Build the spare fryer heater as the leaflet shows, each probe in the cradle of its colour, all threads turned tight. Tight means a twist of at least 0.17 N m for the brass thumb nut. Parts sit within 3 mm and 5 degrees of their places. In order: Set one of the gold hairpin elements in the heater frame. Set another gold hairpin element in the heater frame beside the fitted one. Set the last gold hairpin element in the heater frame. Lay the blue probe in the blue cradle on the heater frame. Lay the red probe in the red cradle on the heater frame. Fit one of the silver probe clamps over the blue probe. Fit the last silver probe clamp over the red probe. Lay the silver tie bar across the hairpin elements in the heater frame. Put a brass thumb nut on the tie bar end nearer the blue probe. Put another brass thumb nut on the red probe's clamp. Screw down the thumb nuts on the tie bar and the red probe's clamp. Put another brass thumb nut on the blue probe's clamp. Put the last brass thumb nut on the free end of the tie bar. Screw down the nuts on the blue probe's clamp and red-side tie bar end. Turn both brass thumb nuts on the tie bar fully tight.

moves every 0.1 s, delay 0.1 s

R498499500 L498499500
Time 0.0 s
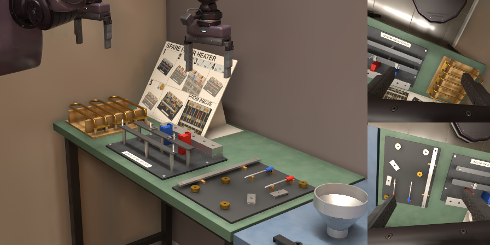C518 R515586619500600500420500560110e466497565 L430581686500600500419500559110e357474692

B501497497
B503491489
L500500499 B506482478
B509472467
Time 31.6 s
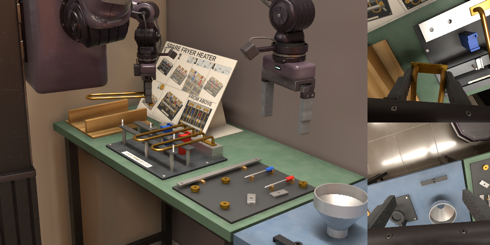C518 R548587519500600500456500590110e480497494 L473634716500600500522500402052e404540725

L531509494501476500500
L520523497500484500500
L510529499500491500500
L503525500500496500500
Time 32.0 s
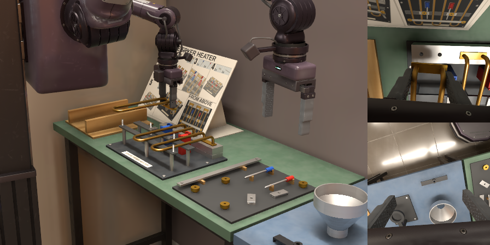C518 R549587519499600500456500590110e480497493 L488641713499600500558500418052e421545723

L499515500
L498506500
hold
hold
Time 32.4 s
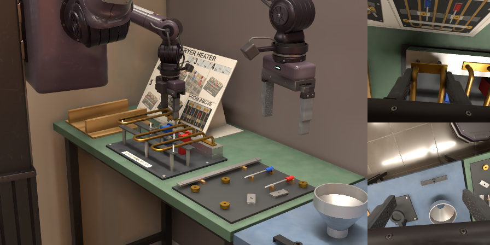C518 R548586519500600500456500590110e480497493 L489647713500600500560500420052e422547723

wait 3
L498499500
hold
hold
L498503500
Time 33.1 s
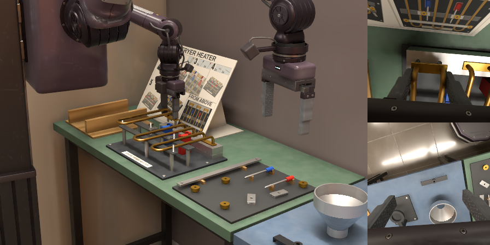C518 R548587519499600500456500590110e480497494 L489647713500600500560500420052e422547723

L498508501
L499511501
L499511500
L499510500
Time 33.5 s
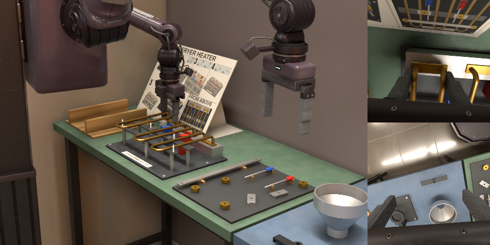C518 R548587519500600500456500590110e480497494 L488651713500600500560500420052e423548723

L499510500
L499505500
hold
hold
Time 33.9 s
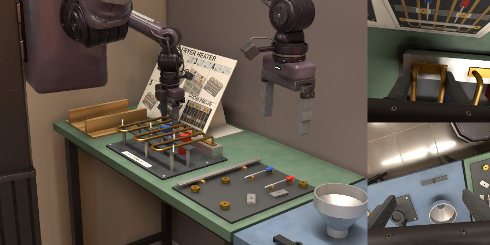C518 R548586519500600500456500590110e480497494 L489654713500600500559500420053e424550722

hold
L499502500500500500517
hold
hold
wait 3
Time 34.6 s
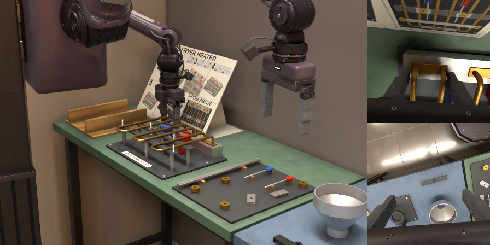C518 R548587519500600500456500590110e480497494 L489655713500600500559500420068e424550722

L498492500
L498479500
L499467500
L499457500
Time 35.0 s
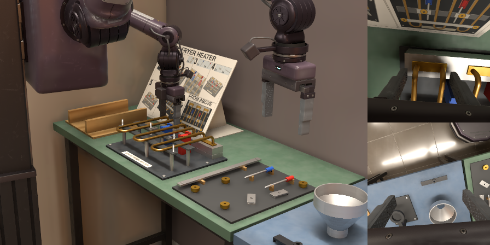C518 R548587519499600500456500590110e480497494 L488651713500600500559500420069e423548723

L503454501500501500500e500479502
Re502500501 L509457502500504500500e508473499
L519467506500508501500e520471495
L529478509500512501500e534474489
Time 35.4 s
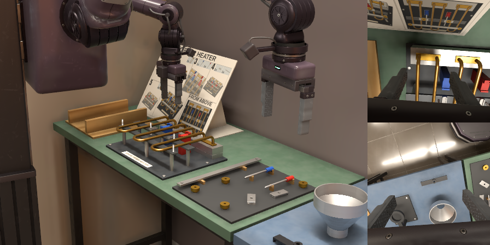C518 R548586519500600500456500590110e480497494 L492630714500600500556500417069e424536723

L536485512500515500500e537480486
L539489513500516500500
L533492511500514500500
L522495507500510500500
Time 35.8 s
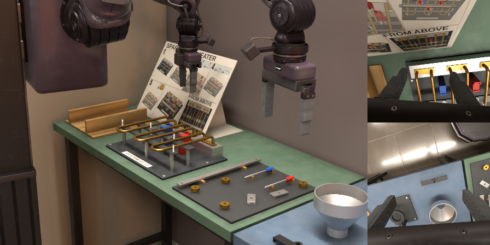C518 R549587519499600500456500590110e480497494 L506624718499600500538500408070e436530718

L512497504500506499500
hold
hold
hold
